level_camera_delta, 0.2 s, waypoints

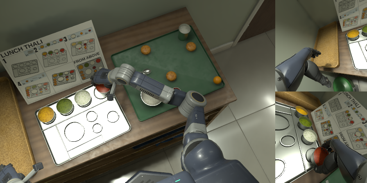R -159 1302 495, 1 100 0, -94 1 35, 65, tips 15 8 124, 21 88 125, 4 88 125, -13 83 121, -28 85 109. L -446 1169 83, 0 100 0, 80 0 -59, 96, tips 15 12 123, 21 -106 124, 4 -106 125, -13 -107 122, -28 -104 102. Base. Camera 1369, 0 94 34, 100 0 0

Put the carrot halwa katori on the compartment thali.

R482507494500499501485t500514499i500493500m500494499r500499500 L500500500 B500500500
